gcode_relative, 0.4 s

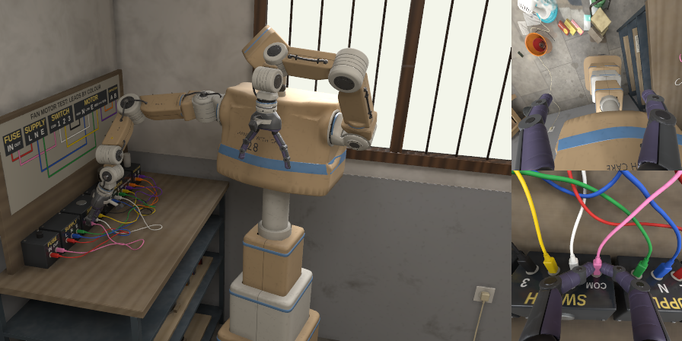R 271 -650 50, 12 -42 -90, 96 26 0, 5, tips 0 -10 144, 0 11 145. L 276 69 452, 0 0 -100, 0 -100 0, 126, tips 0 75 146, 0 -74 147. Base. Camera 1510 635 981, -83 -40 -38, -44 90 3

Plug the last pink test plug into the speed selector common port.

T1 G91 G1 X0.0 Y0.0 Z0.0 A0.0 B0.0 C0.0 S12.5
T1 M100 (thumb) 0.0 -31.3 16.4
T1 M100 (index) 0.0 44.5 28.7
T2 G91 G1 X-0.2 Y0.3 Z0.0
